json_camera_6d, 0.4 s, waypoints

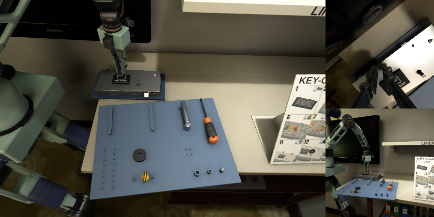R -176 -170 802, -3 59 81, 92 34 -22, 14. Base. Camera 613, 3 -59 -81
{"arm": {"position": [-0.176, -0.170, 0.802], "rotation": [0.402, -0.732, 0.550, 0.915, 0.340, -0.216], "gripper": 0.014}, "base": [0.000, 0.000, 0.000]}

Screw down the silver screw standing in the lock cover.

{"arm": {"position": [-0.177, -0.170, 0.802], "rotation": [-0.482, -0.716, 0.506, 0.876, -0.374, 0.305], "gripper": 0.014}, "base": [0.000, 0.000, 0.000]}
